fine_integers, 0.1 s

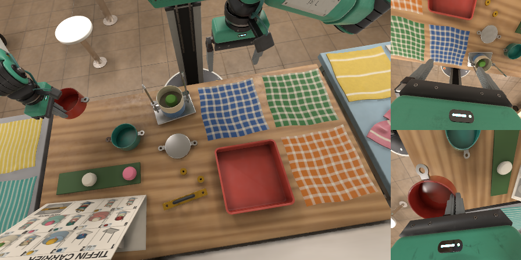R 450 -510 198, 0 -1 -100, 100 -4 0, 2. L 492 94 379, 0 0 -100, 0 -100 0, 110. Base. Camera 816 -29 763, -36 -1 -93, 14 99 -6
45019,-51024,19837,22589,21747,-42,229,49226,9423,37855,-31394,-1,41,11000,0,0,0

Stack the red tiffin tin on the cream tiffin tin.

44976,-48374,23717,22605,21768,-80,0,49201,9440,37869,-31406,1,17,11000,17,-23,1
